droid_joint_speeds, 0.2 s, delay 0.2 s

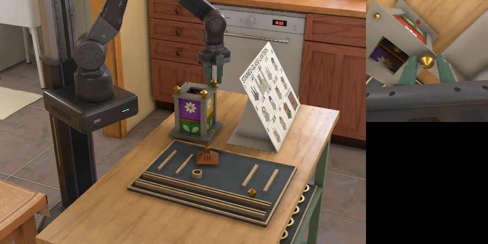R joints -51 35 95 0 50 -112, 395 311 195, 0 0 -100, 30 96 0, 34. Torso joints 487. Base. Camera 1669 -991 958, -66 59 -46, 67 74 -1

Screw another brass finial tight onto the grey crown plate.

[0.00, 0.01, -0.01, 0.00, 0.00, -0.02, 1.00, 0.000, 0.000, 0.000, 0.00]
